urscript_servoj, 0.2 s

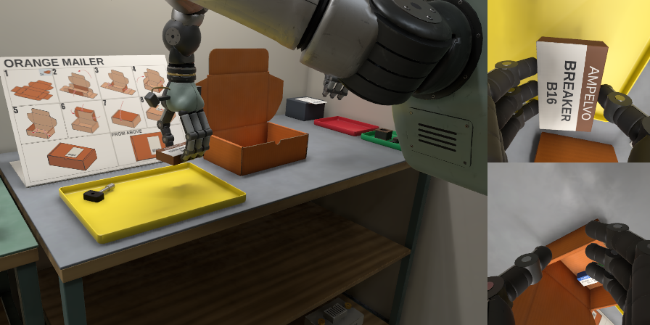R joints 125 36 -115 98 -71 23 -6, 585 -178 193, 16 13 -98, -92 37 -10, 32, tips 0 -26 145, 23 24 147, 0 24 147, -23 24 147. L joints 122 48 -123 105 -77 17 -18, 518 313 99, -1 2 -100, 94 34 0, 51, tips 0 35 145, 23 -35 147, 0 -34 146, -23 -34 146. Torso joints 680. Base. Camera -260 649 367, 79 -51 -33, -53 -85 5
servoj([2.1847, 0.6297, -2.0032, 1.7187, -1.2423, 0.3931, -0.0972]) # right
rq_move(191) # right
set_thumb([0.000, -0.026, 0.145]) # right
set_index([0.023, 0.024, 0.147]) # right
set_middle([0.000, 0.024, 0.147]) # right
set_ring([-0.023, 0.024, 0.147]) # right
servoj([2.1257, 0.8434, -2.1554, 1.8295, -1.3488, 0.2985, -0.3115]) # left
rq_move(151) # left
set_thumb([0.000, 0.035, 0.145]) # left
set_index([0.023, -0.035, 0.147]) # left
set_middle([0.000, -0.034, 0.146]) # left
set_ring([-0.023, -0.034, 0.146]) # left
set_torso([0.680])
set_base([0.000, 0.000, 0.0000])

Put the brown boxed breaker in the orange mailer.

servoj([2.1829, 0.6322, -2.0031, 1.7234, -1.2398, 0.3891, -0.0945]) # right
servoj([2.1299, 0.7584, -2.1670, 1.7955, -1.3097, 0.3337, 0.0164]) # left
rq_move(181) # left
set_thumb([0.000, 0.026, 0.143]) # left
set_index([0.023, -0.030, 0.146]) # left
set_middle([0.000, -0.029, 0.146]) # left
set_ring([-0.023, -0.030, 0.146]) # left
set_torso([0.682])
set_base([0.000, 0.000, 0.0002])
